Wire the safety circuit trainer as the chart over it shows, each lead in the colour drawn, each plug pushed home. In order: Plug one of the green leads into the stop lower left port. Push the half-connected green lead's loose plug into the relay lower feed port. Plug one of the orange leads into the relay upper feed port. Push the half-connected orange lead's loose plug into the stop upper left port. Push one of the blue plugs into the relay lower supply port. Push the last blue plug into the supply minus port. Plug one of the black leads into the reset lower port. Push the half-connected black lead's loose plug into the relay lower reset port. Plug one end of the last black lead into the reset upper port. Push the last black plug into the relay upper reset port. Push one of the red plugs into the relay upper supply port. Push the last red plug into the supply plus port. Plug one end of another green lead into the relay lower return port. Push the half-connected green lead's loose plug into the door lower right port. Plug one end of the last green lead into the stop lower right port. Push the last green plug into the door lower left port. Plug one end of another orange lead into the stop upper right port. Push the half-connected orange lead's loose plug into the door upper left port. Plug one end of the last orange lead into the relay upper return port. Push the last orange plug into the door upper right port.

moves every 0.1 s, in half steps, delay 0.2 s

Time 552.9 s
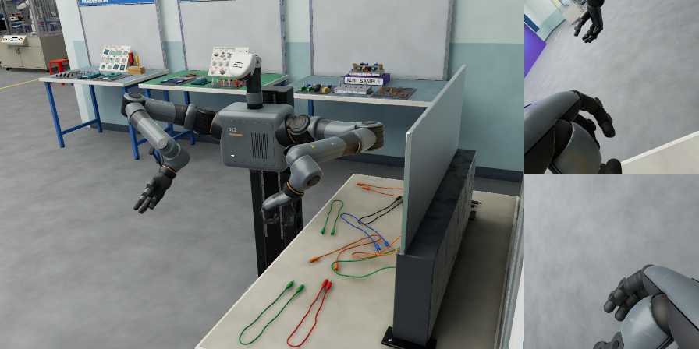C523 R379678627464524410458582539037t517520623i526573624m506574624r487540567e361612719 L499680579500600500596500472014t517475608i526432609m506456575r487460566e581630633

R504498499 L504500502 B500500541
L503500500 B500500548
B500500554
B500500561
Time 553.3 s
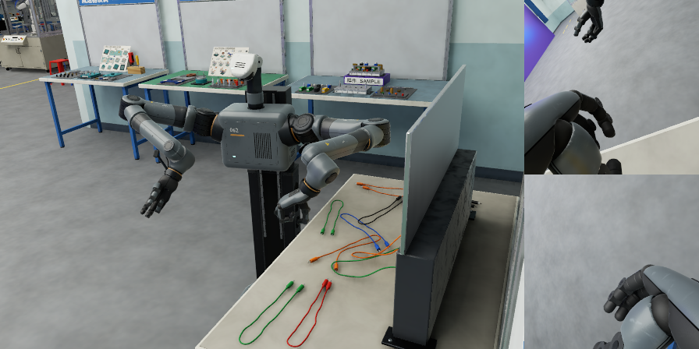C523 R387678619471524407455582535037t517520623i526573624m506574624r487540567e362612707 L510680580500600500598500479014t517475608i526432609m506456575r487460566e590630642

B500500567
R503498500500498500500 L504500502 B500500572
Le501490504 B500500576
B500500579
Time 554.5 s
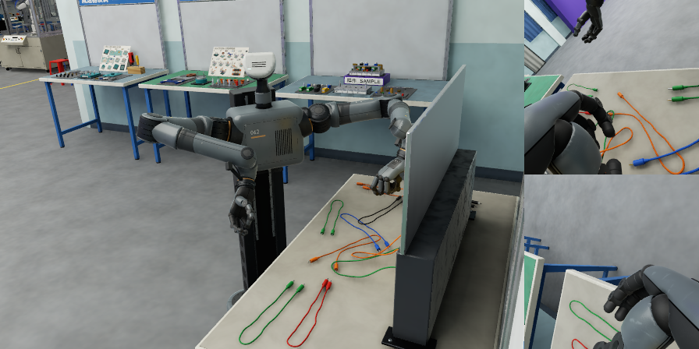C523 R473678579533524409443582501037t517520623i526573624m506574624r487540567e401612633 L594680623500600500591500542014t517475608i526432609m506456575r487460566e620628722

B501500573
B500500567
B500500561
B500500556
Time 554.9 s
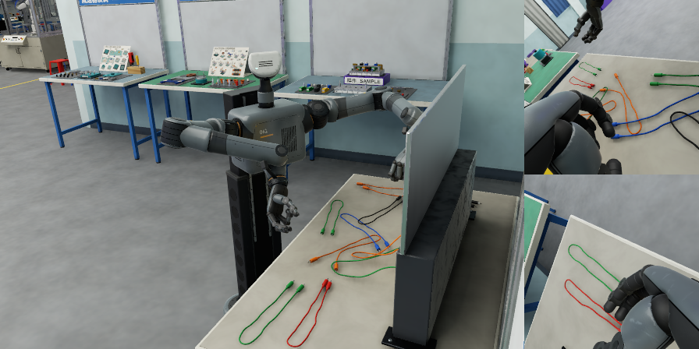C523 R512678581556524421444582486037t517520623i526573624m506574624r487540567e424612616 L617680654500600500577500564014t517475608i526432609m506456575r487460566e617628753

L497498500 B500500548
R497500500 B500500541
B500500533
B500500525
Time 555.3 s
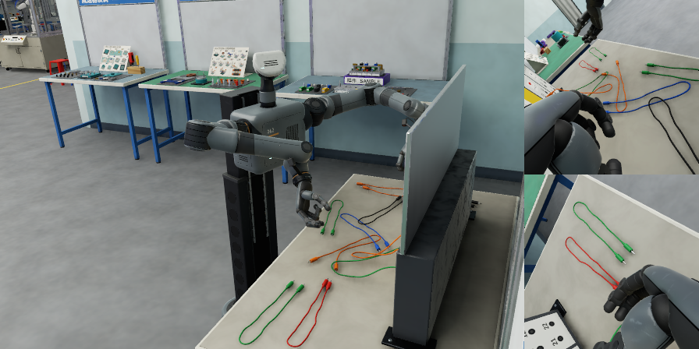C523 R536678587568524431448582477037t517520623i526573624m506574624r487540567e444612607 L627680677500600500565500576014t517475608i526432609m506456575r487460566e611628774

R497500500 L499500498 B500500517
R496500498500502500500 L499500496 B500500508
hold
hold
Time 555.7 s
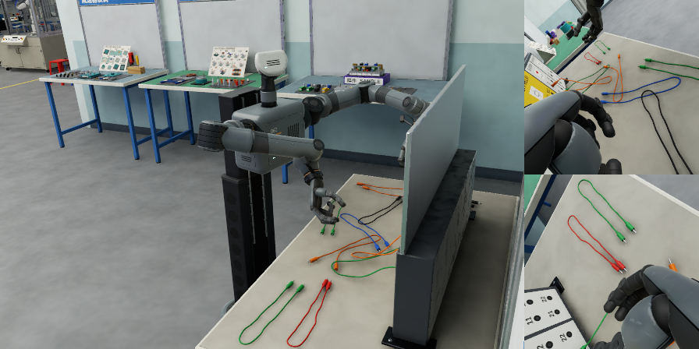C523 R547678591574524437450582472037t517520623i526573624m506574624r487540567e453612604 L631680688500600500559500581014t517475608i526432609m506456575r487460566e606628784

hold
hold
hold
B500500498
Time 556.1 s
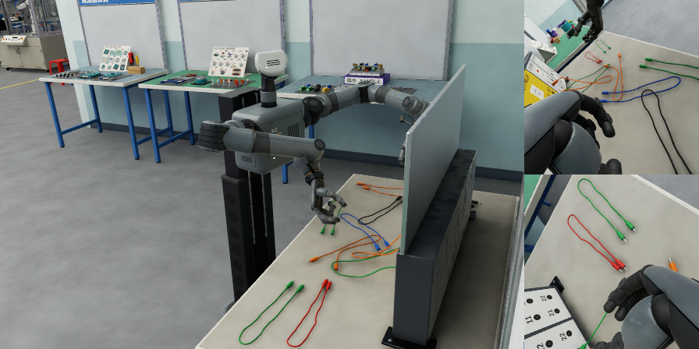C523 R547678591573524437449582473037t517520623i526573624m506574624r487540567e454612603 L631680688500600500558500581014t517475608i526432609m506456575r487460566e606629784

B500500489
B500500475
B500500466
R495500497 L496498495 B500500474
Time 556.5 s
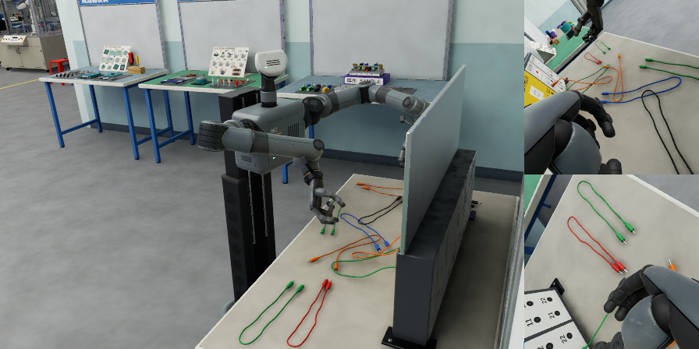C523 R546678590573524436449582473037t517520623i526573624m506574624r487540567e453612604 L630680687500600500559500581014t517475608i526432609m506456575r487460566e607629783

R496500498 L498498497
R502500503 L502500503
hold
hold
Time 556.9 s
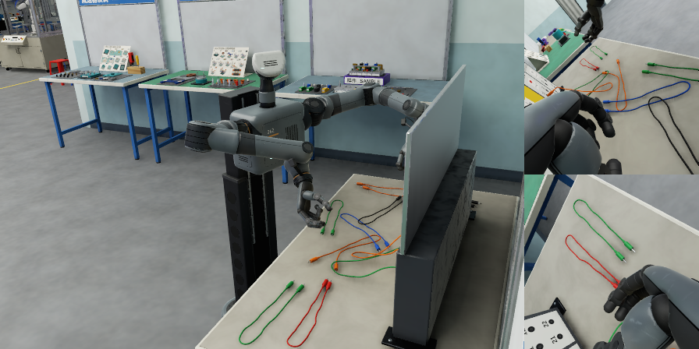C523 R535678586568524431448582477037t517520623i526573624m506574624r487540567e443612607 L626680676500600500565500576014t517475608i526432609m506456575r487460566e611629773

hold
hold
hold
hold
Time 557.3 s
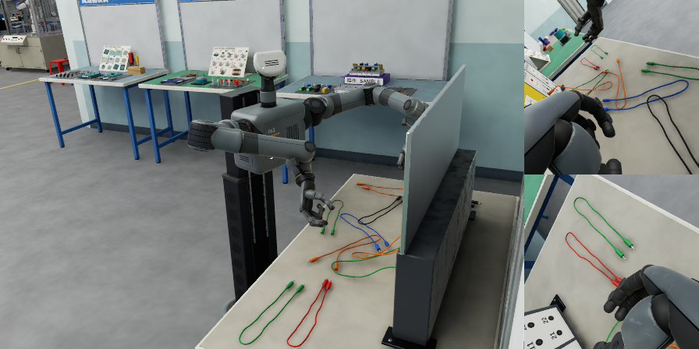C523 R537678587568524431447582477037t517520623i526573624m506574624r487540567e445612606 L628680677500600500564500577014t517475608i526432609m506456575r487460566e610629774

hold
L491504482500504500500
R500498497 L476506457500508500500
L462512430500512500500
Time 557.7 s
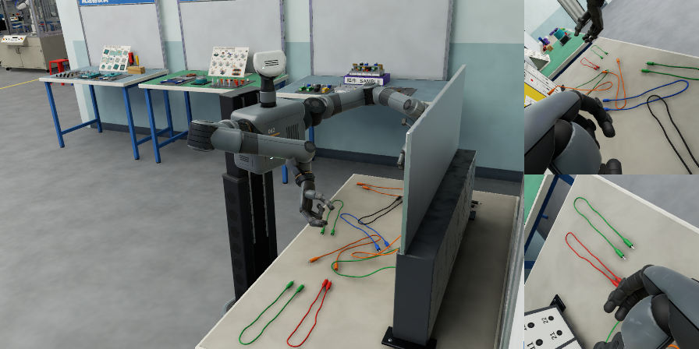C523 R536678587568524431448582477037t517520623i526573624m506574624r487540567e445612606 L628680677500600500564500577014t517475608i526432609m506456575r487460566e610629774

L453520415500514500500
L449526407500516500500
L448528406499518498500e513530408
L449532407499516498500e507526405
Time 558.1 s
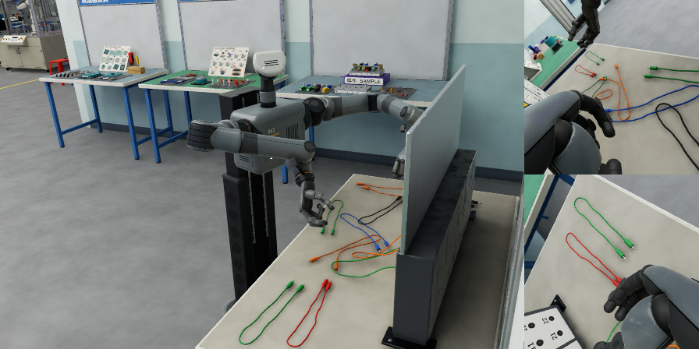C523 R536678586568524431447582477037t517520623i526573624m506574624r487540567e445612606 L620683664499600500570500571014t517475608i526432609m506456575r487460566e614634763

L448536409499516498500e499530406
L449542410499516498500e492530407
L450548412499516498500e485528404
L454548414499516498500e477528406
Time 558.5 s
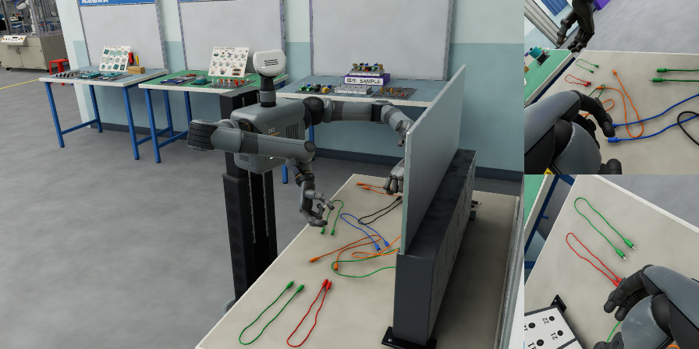C523 R536678586568524431448582477037t517520623i526573624m506574624r487540567e445612606 L608691642500600501580500560014t517475608i526432609m506456575r487460566e616641743

L456552415497516500500e468528405
L454556416497514500500
L455558418499514498500
L457560420499514498500
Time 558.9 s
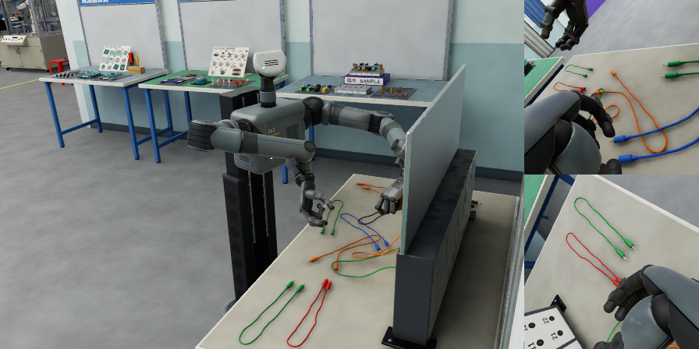C523 R536678586568524431447582477037t517520623i526573624m506574624r487540567e445612606 L598702623499600500586500550014t517475608i526432609m506456575r487460566e611647722

L459560423497514500500
L469550438497510500500
L478536456499508498500
L490518477
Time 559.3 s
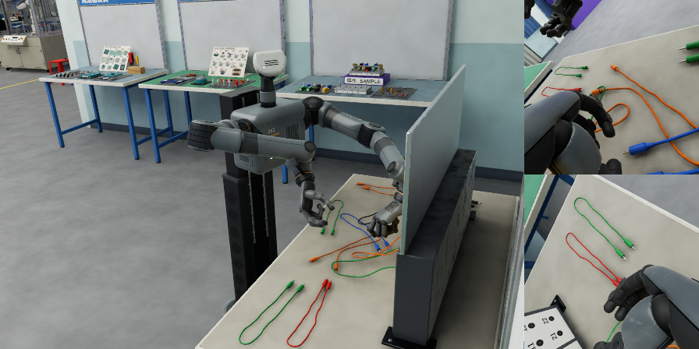C523 R536678586568524431447582477037t517520623i526573624m506574624r487540567e445612606 L588715607499600500591501541014t517475608i526432609m506456575r487460566e597653701

hold
hold
hold
hold
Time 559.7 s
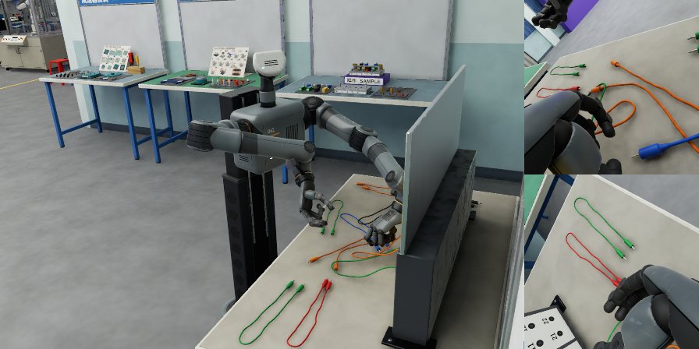C523 R536678586568524431448582477037t517520623i526573624m506574624r487540567e445612606 L586718602500600500592500539014t517475608i526432609m506456575r487460566e587653691

R500500500
L498508507500498500500
L497522518500496500500
L496536527500494500500
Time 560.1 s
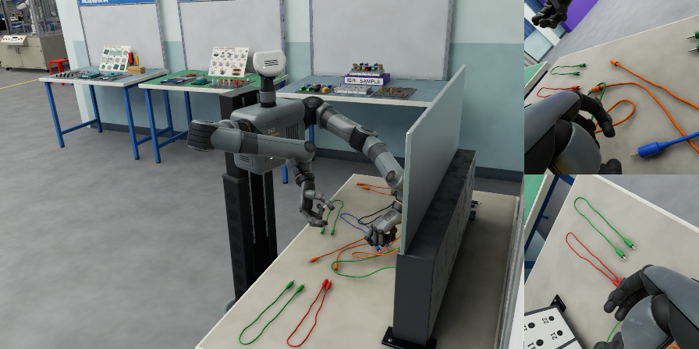C523 R536678586568524431448582477037t517520623i526573624m506574624r487540567e445612606 L586718602500600500592500539014t517475608i526432609m506456575r487460566e587653692

L496542527e526520536
L496538521498498501500
L497530510
L498522501
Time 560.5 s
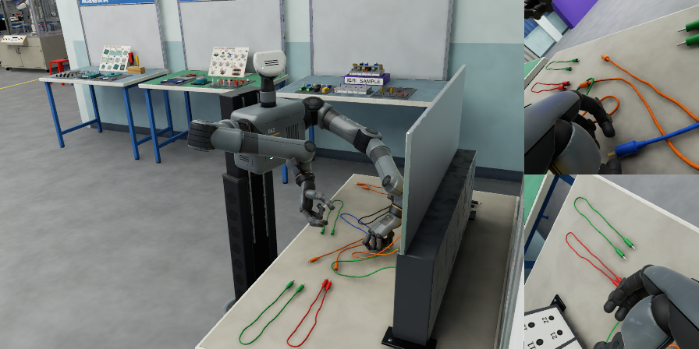C523 R537678587568524431447582477037t517520623i526573624m506574624r487540567e445612606 L585725607500600500591500542014t517475608i526432609m506456575r487460566e593657698

L500512500
hold
Lt501500501
hold
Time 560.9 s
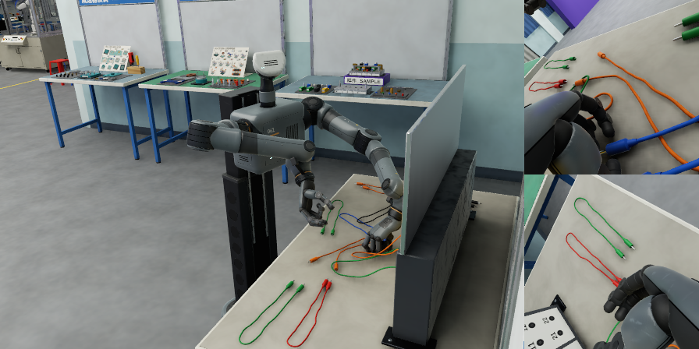C523 R536677587568524431448582477037t517520623i526573624m506574624r487540567e445612606 L585728608500600499591500542014t517475607i526433608m506456575r487460566e593659699

Li500499502
Lt501496501i500504501
hold
Lt500496500i499504500
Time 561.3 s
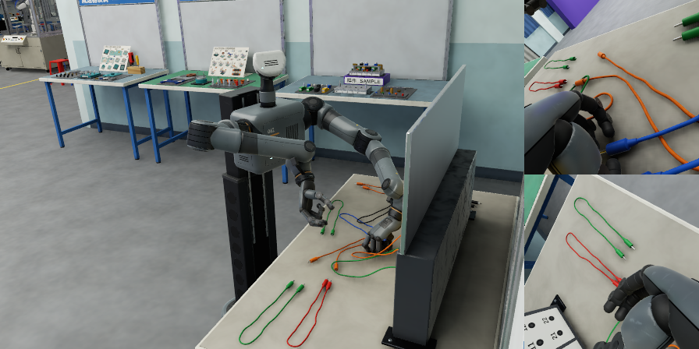C523 R536678587568524431448582477037t517520623i526573624m506574624r487540567e445612606 L585728608500600499591501542013t517475607i526433608m506456575r487460566e593659699

Li500504500
Li500504501
Lt500498501i500504501
Lt500498501i500504501
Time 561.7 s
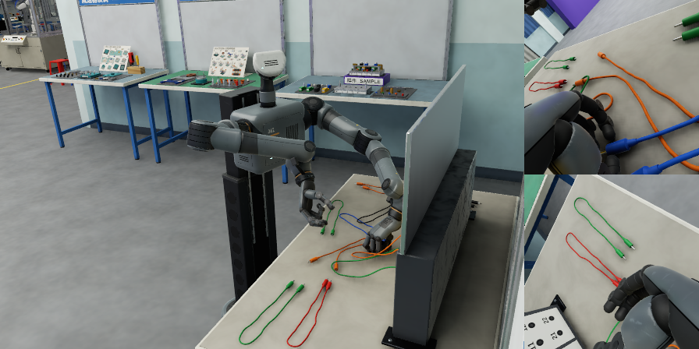C523 R536678587568524431448582477037t517520623i526573624m506574624r487540567e445612606 L585728608500600499591501542007t517471607i525438608m506456575r487460566e593659699

Lt500497501i500504501
Li500504501
Lt500502501i500499501
Lt501498499i500502499m500500499
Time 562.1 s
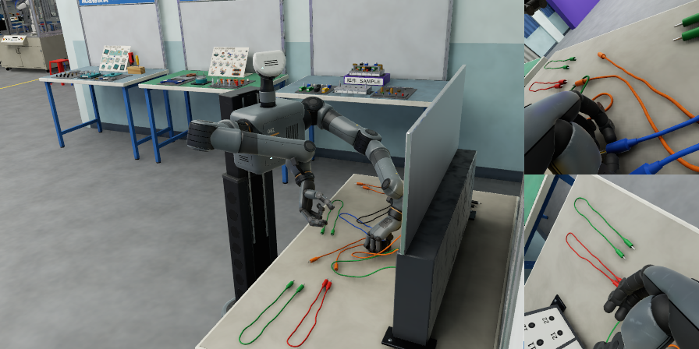C523 R536678587568524431448582477037t517520623i526573624m506574624r487540567e445612606 L585728608500600499591501542002t517469607i525443608m506456575r487460566e593659699

Lt501495498i500505497m500500497r500500497
Lt501492497i499507496
Lm500500497r500500497
R509502511502498499500 L501500502t501492498i499507497m500500497r500500497
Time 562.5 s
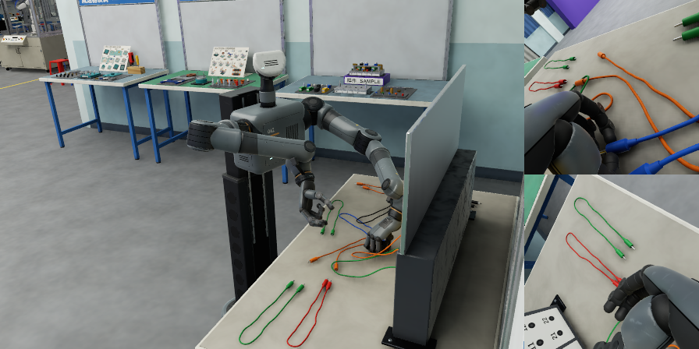C523 R536678587568524431448582477037t517520623i526573624m506574624r487540567e445612606 L585728608500600499591501542001t517468606i525444607m506456573r487460565e593659699

R519506531503494498500 L500490500m500500497r500500497
R536510558502490496500 L502466506500494500500m500500497r500500497
R552512584503486495500 L505436516501486502500t502492497i499508496m500500497r500500497
R562512601505482493500e582504488 L511416533499474506500e563468570
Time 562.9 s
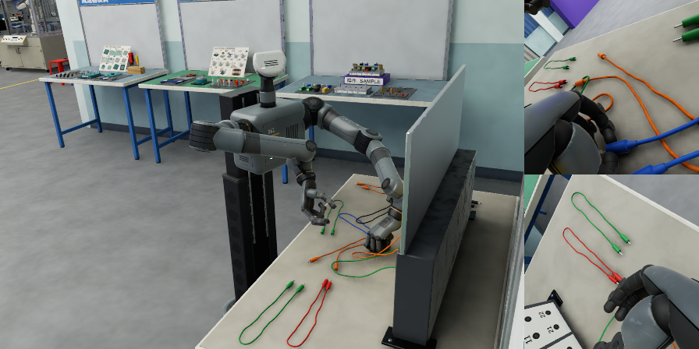C523 R538678589570524433449583477037t517520623i526573624m506574624r487540567e446612606 L585728608500600500591500542000t517467607i525444608m506456570r487460561e594659700

R565514607507482492500e591504492 L513404548496462511500m500500497r500499498e573462598
R563514605507482492500e596510495 L517402563492452519500e573468624
R562514604507482492500e597516502 L519410569487448528500e556478637
R561516602505482491500e596518508 L518426568483448534500t502491497m500499498r500499499
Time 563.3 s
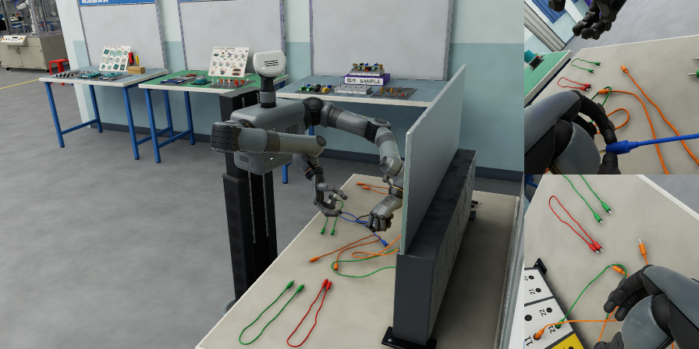C523 R553681612579522443457586473037t517520623i526573624m506574624r487540567e463613603 L587708616495600497578505562000t516467607i525445608m506456566r487459558e606653714

R561516602505482491500 L516446562479454535500
R564518587505484493500 L512468547480466529500
R567522565503486495500 L507484525488480517500
R561524531502490496500 L503496508496492508500
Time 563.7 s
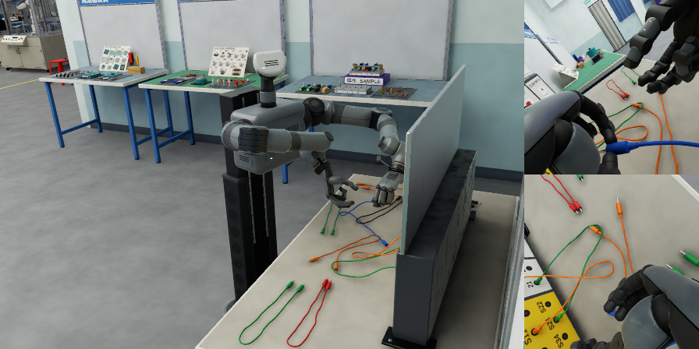C523 R565684631586519453465589472037t517520623i526573624m506574624r487540567e484617605 L590695628479596482552527581000t516466607i525445608m506455564r487458557e615649743

R547524501
R531516488
R512506493
hold
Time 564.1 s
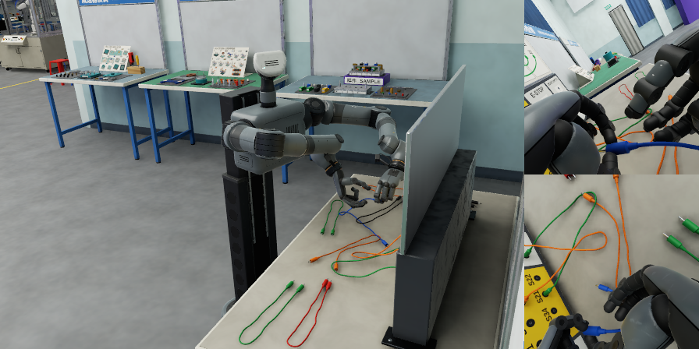C523 R579689639590518459469591471037t517520623i526573624m506574624r487540567e497623609 L591693631473593475541535584000t516466607i525444608m506455564r487458557e615650751

L498498501498500501500
hold
L500500500500500500500
hold
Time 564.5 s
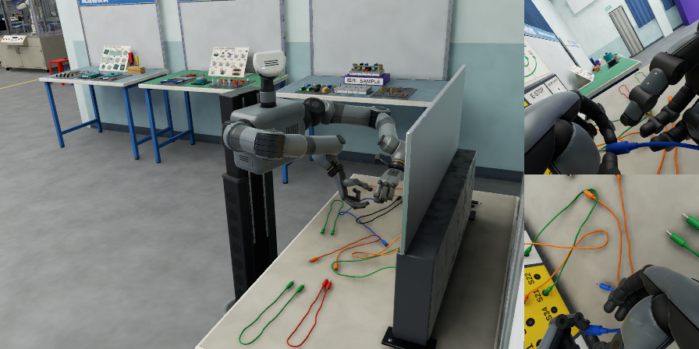C523 R580690639590518460469591471037t517520623i526573624m506574624r487540567e497624609 L591692631473593474541536584000t516466607i525444608m506455564r487458557e615650751

R500500500
R501500502 L501500502
hold
L501500502
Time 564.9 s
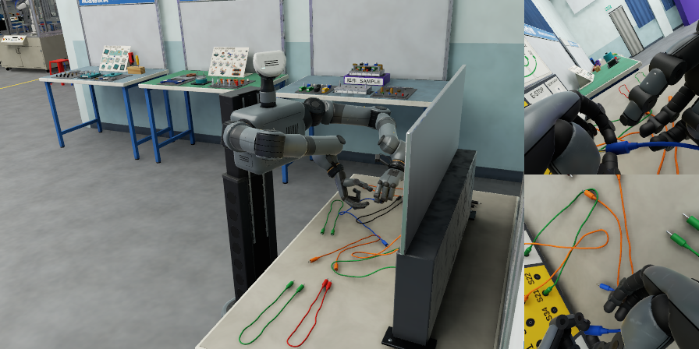C523 R580690639590518460469591471037t517520623i526573624m506574624r487540567e497624609 L591692631473593474542536584000t516466607i525444608m506455564r487458557e615650751

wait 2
B500500502
B500500510
B500500524
R501500502 L501500502 B500500533
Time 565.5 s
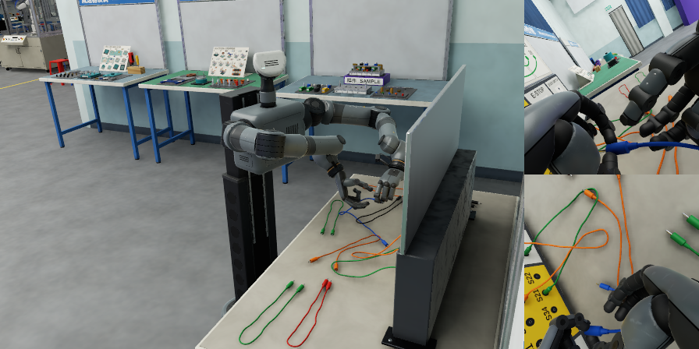C523 R580690639590518460469591471037t517520623i526573624m506574624r487540567e497624609 L591693631473593474541536584000t516466607i525444608m506455564r487458557e615650751

L504500505 B500500527
hold
L498500497t503491496r500499499
hold
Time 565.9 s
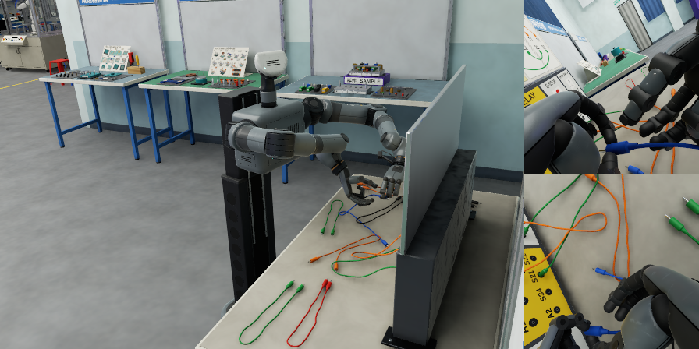C523 R586690645592518466471591469037t517520623i526573624m506574624r487540567e506624610 L597693638474593473536535586000t516466607i525444608m506455564r487458557e613650761

hold
hold
hold
hold
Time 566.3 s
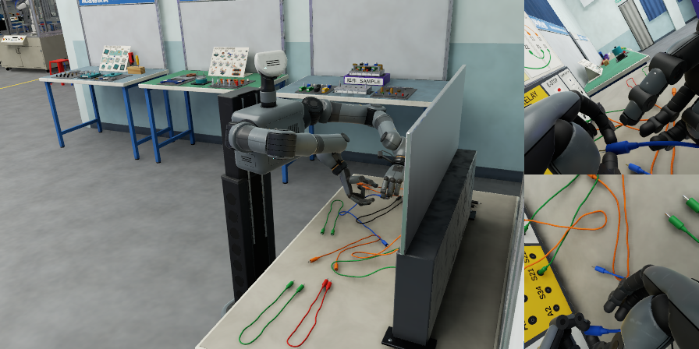C523 R586690646593518467472591469037t517520623i526573624m506574624r487540567e506624610 L598693639475593472535535587000t516466607i525444608m506455564r486457556e613650761

hold
R513506494498506497500t500501500m500499500
R529512492496514495500t500505500i500496500m500496500
R537516491496516495500
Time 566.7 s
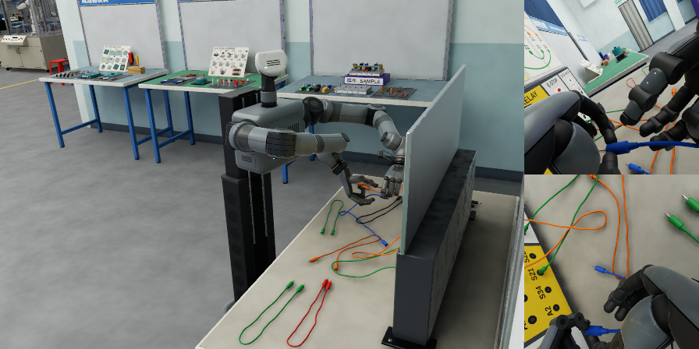C523 R586690646593518467471591469037t517520623i526573624m506574624r487540567e506624610 L598693639475593472535536587000t516466607i525444608m506455564r486457556e613650761

R534514491496514495500t500504500i500496500m500496500
R521510494498510497500t500504500i500496500m500496500
R506504498499504498500t500501500i500500501m500499500
Rt501506499i500498500m500497500r500500498
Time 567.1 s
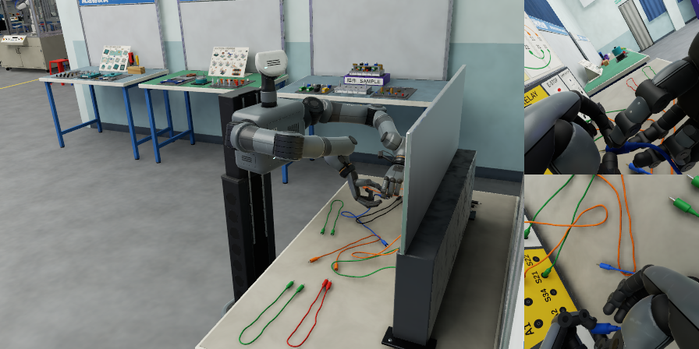C523 R593692644589513457471591469028t517525623i526569624m506570624r487540567e513628614 L598693639475593472535536587000t516466607i525444608m506455564r486457556e613650761

Rt500499500i500501500m500500501r500500501
R500498500t500505499i500496499m500497499r500500499
Rt500500501i500497500m500497500r500500501
Rt500503500i500496500m500495500
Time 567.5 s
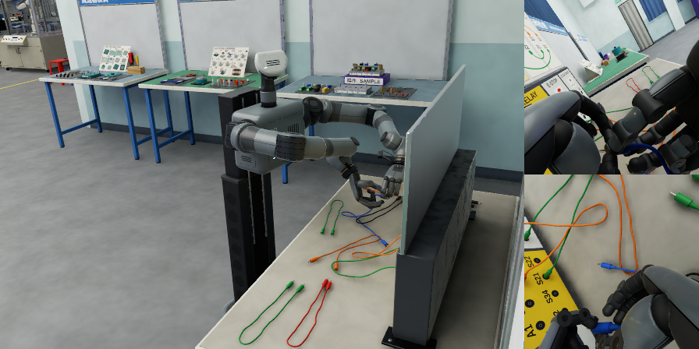C523 R594693643589512455471591469022t517529623i525568625m506567624r487540566e514629615 L598693639475593472535536587000t516466607i525444608m506455564r486457556e613650761

Rt500502501i500497501
Rt500504500i500496500m500495500
Rt500504500i500495500m500495500
Rt500505500i499494500m500495500 Lt504491496i499508496
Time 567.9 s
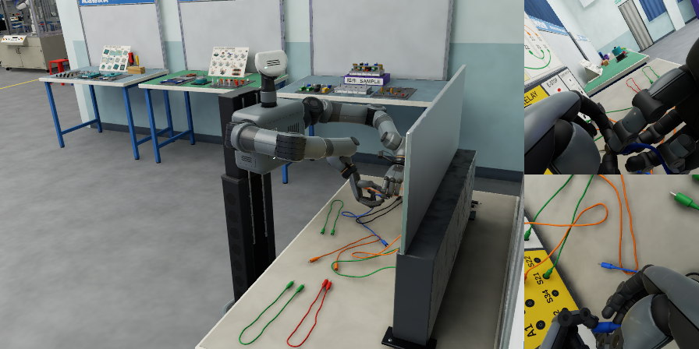C523 R594693643589513455471591469017t517530623i525564624m506563625r487540567e514629615 L598693639475593472535536587000t516466607i525444608m506455564r486457556e613650761

Rt500499500i500495500m500495500
Rt500499500i500498500m500495500
Ri500500499m500495500
Rm500495500
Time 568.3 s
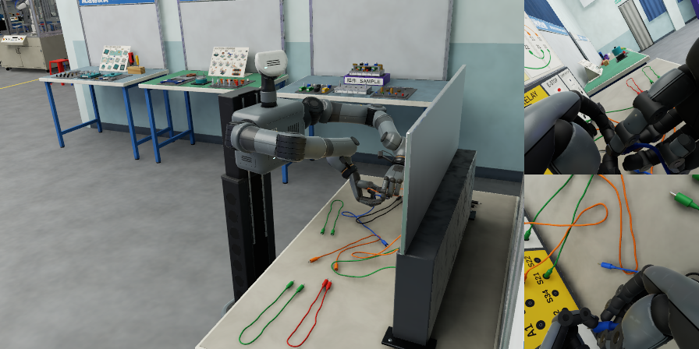C523 R594693643589513455471591469008t517533624i525559625m506557625r487540567e514629615 L598693639475593472535536587000t517466607i525444608m506455564r486457556e613650761

Rm500495500
Rt500505499i500498500m500499499
Rt501517495i499492498m500494496r500500498
Rt503528489i499486495m500489493r500500497
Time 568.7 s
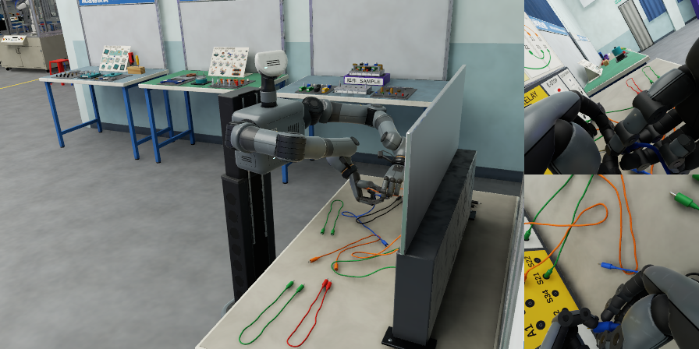C523 R594693643589513455471591469007t517532624i525559625m506551625r487540567e514629615 L598693639475593472535536587000t517466607i525444608m506455564r486457556e613650761

Rt504531486i499483493m500487492
Rr500500497
Ri499482493r500500497
Rt505529487m500491495
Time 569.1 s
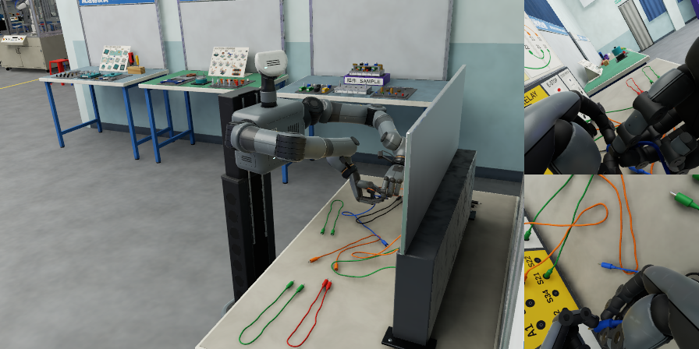C523 R594693643589512455471591469000t516537623i525559625m506545621r487540564e514629615 L598693639475593472535536587000t517467607i525444608m506455564r486457556e613650761

Rr500500497
Ri498481493
hold
Rt505529486i498480492m500490494r500501497 Lt502495498i500505498
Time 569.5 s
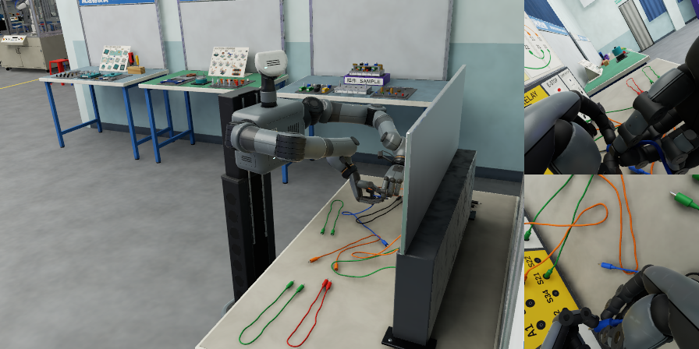C523 R594693643589512455472591469000t516538623i525560625m506545622r487541561e514629615 L598693639475593472535536587000t517467607i525444608m506455564r486457556e613650761

Lt500499500i500501500
Lt500501500i500499500
Lt500501499i500498499
Rt505530486r500501499 Lt500502499i500498499
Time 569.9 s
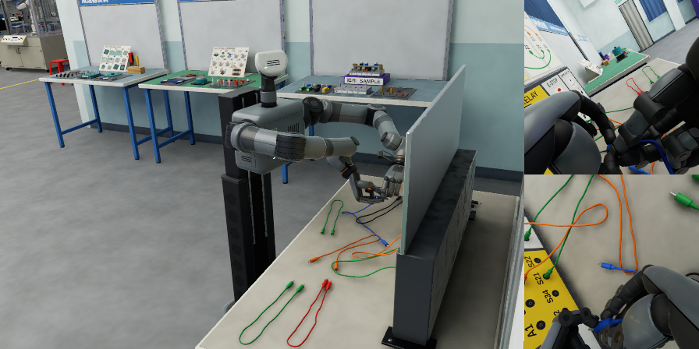C523 R594693643589512455471591469000t516538623i525560626m506544622r487541558e514629615 L598693639475593472535536587001t517467608i525444609m506455564r486457556e613650761

Lt500502500i500497500
Lt501507500i501491501m500501504r500501503
Lt500508501i501491500m500501507r500501505
Lt500504500i501493500m500502507r500501505
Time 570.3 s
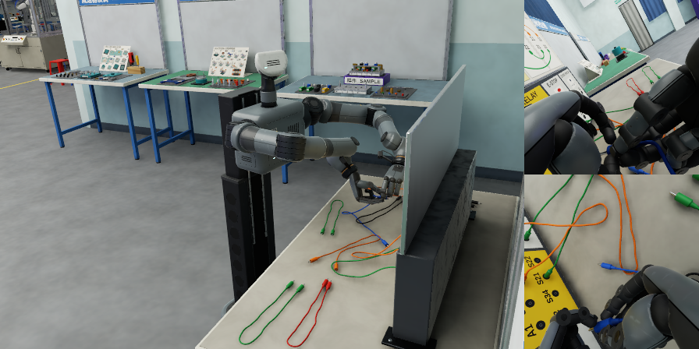C523 R594693643589512455471591469000t516539623i525560626m506544622r486542557e514629615 L598693639475593472535536587005t517470607i525442608m506455564r486457556e613650761

Lm500500506r500501505
Lm500500505r500501505
L504496499t500499500r500501505
L512488498
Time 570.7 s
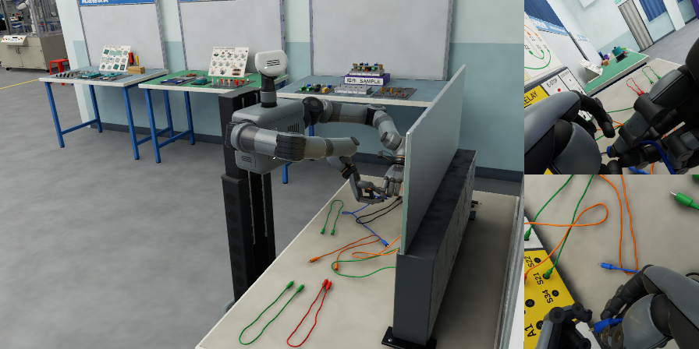C523 R594693643589512455471591469000t516539623i525560626m506544622r486543557e514629615 L598693639475593472535536587014t517476608i526433609m506457571r487459562e613650761

L524476501502498499500
R500502497 L536472520505494496500
R505504493498498501500 L548474551512486493500
R514514479495498507500 L552476579517480492500
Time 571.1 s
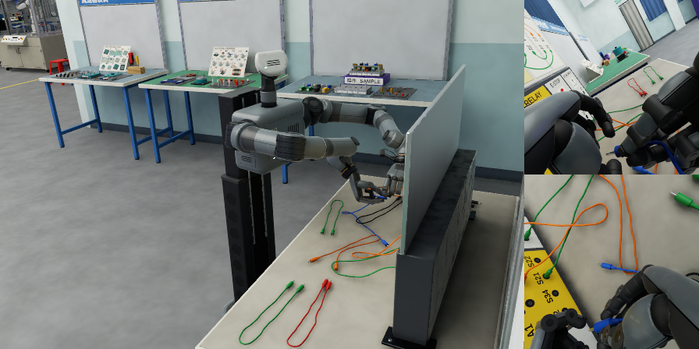C523 R594693643589512455471591469000t516539623i525560626m506544622r486543557e514629615 L600691639475593472535536587014t517475608i526432609m506457575r487460566e613649760

R528530455489496512500 L553478596518478491500
R542546434484492518500 L555482602520476489500e477434577
R551554419482490522500 L555484602521476488500
R554556414480490523500 L554484600521476488500
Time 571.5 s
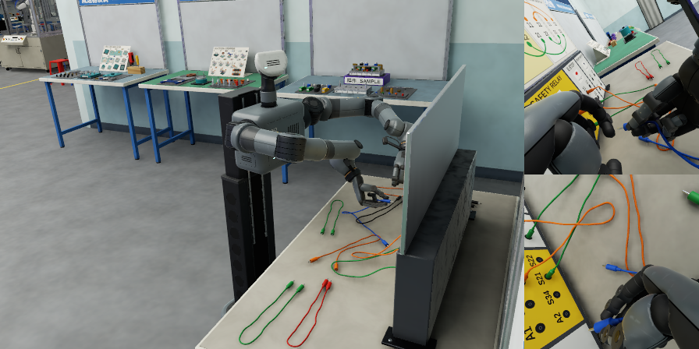C523 R597696638589515456468588465000t516539623i525560626m506544622r486543557e514630615 L612685654484597480525524594014t517475608i526432609m506457575r487460567e611640773

R552556418480490523500 L554484600521476488500
R545546431485492520500 L551484593520478489500
R531530455490494513500 L539488571515484493500
R517518473493498508500 L526490546511490494500
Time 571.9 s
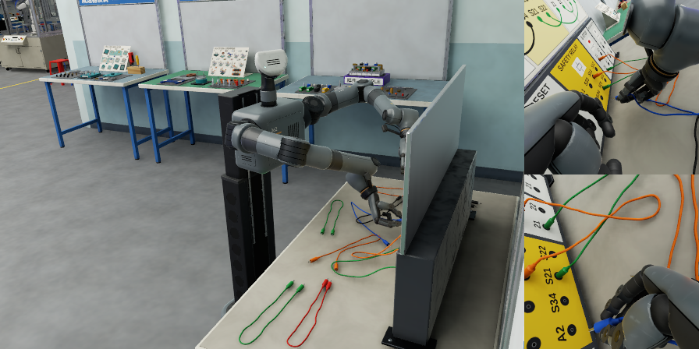C523 R608708621588524460457576451000t516539623i525560626m506544622r486543556e517634617 L624682676495600492508508599014t517475608i526432609m506457575r487460567e604626788

R507508489 L511496520
hold
hold
hold
